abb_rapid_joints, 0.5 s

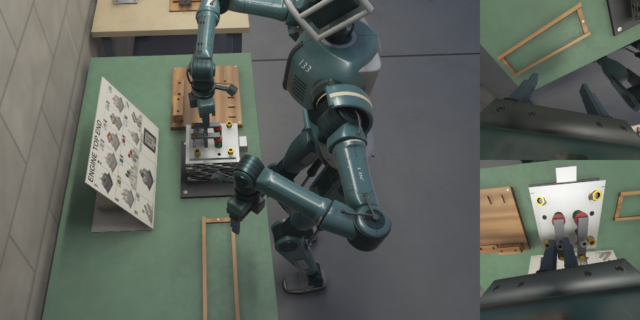R joints 99 11 -97 96 98 -83 -104, 403 28 200, 0 0 -100, -14 99 0, 13. L joints 121 97 -113 128 -87 98 -9, 300 395 212, 0 -1 -100, -66 -75 1, 82. Torso joints 437. Base. Camera 367 1119 1382, -4 -62 -79, -100 6 1
T_ROB_R: MoveAbsJ [99.3,10.7,-97.3,96.3,98.4,-83.4,-103.8], vmax, fine, tool0;
T_ROB_R: g_MoveTo 13.1;
T_ROB_L: MoveAbsJ [120.7,96.8,-112.7,128.2,-87.5,98.0,-8.8], vmax, fine, tool0;
T_ROB_L: g_MoveTo 81.9;
Set_torso [436.7];
Set_base [0.0,0.0,0.0];

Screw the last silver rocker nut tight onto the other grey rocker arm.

T_ROB_R: MoveAbsJ [102.1,9.9,-101.0,95.8,100.9,-80.1,-37.9], vmax, fine, tool0;
T_ROB_R: g_MoveTo 7.4;
T_ROB_L: MoveAbsJ [120.5,96.7,-112.9,128.2,-87.7,97.6,-8.7], vmax, fine, tool0;
Set_torso [438.7];
